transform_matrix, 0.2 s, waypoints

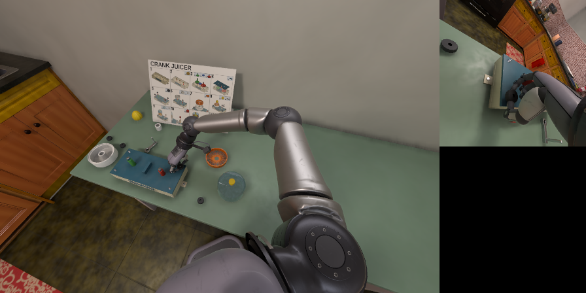R 459 8 51, 0 0 -100, -30 95 0, 11, tips 8 24 91, 17 56 91, 5 37 53, -8 36 47. Base. Head -22 55. Camera 117 -30 635, 53 -21 -82, -37 -93 0
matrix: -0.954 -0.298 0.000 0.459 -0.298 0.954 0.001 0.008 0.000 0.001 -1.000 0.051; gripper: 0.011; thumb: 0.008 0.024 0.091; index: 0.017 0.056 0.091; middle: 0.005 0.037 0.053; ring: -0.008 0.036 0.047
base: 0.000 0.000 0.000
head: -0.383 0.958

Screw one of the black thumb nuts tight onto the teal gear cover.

matrix: -0.996 -0.085 0.000 0.460 -0.085 0.996 0.002 0.009 0.000 0.002 -1.000 0.051; gripper: 0.000; thumb: 0.018 0.047 0.076; index: 0.019 0.035 0.078; middle: 0.005 0.038 0.053; ring: -0.008 0.036 0.046
head: -0.381 0.957
